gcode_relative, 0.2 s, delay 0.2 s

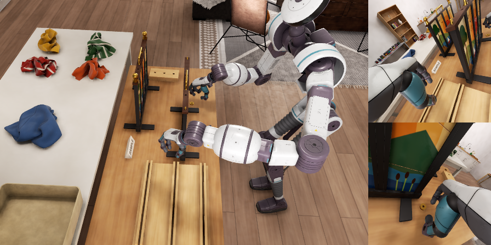R 541 -240 64, 0 1 -100, 76 -65 -1, 22, tips 24 29 133, 25 88 135, 9 54 93. L 759 383 254, 5 -6 -100, -68 73 -8, 40, tips 21 -28 153, 30 -88 155, 6 -89 155. Base. Camera 884 1495 1453, -11 -73 -67, -99 11 4

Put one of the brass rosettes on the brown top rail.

T1 G91 G1 X3.6 Y-1.2 Z-7.3 A0.0 B0.0 C0.0 S21.9
T2 G91 G1 X0.0 Y0.0 Z0.0 A0.0 B0.0 C0.0 S39.3
